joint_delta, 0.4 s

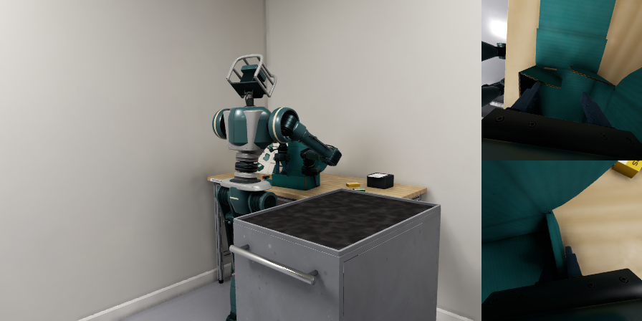R joints 50 26 -75 94 34 -80 62, 499 -92 30, 38 -2 -93, 5 -100 4, 16. L joints 76 32 -94 95 -102 82 -29, 457 128 89, -2 3 -100, 100 -4 -2, 77. Torso joints 495. Base. Camera -1516 -1424 533, 71 69 -14, 70 -72 -3

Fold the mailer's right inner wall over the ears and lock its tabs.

R502500500495500496497496 L491504493504486487504501 B500500500
